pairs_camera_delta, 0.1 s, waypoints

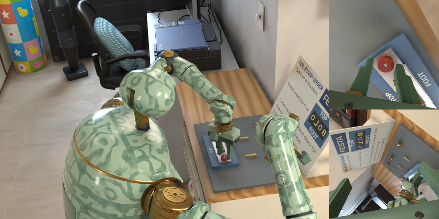R 338 87 1233, 36 15 92, -48 87 5, 110. L 222 163 1610, 11 84 53, -73 -30 62, 34. Camera 1096, -10 -83 -54

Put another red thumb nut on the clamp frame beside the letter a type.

R: position x=+0 y=+0 z=-1 rotation rx=+0.2 ry=-0.4 rz=-0.1 | L: position x=-2 y=-19 z=-6 rotation rx=-0.2 ry=+0.0 rz=-0.2 grip=+1
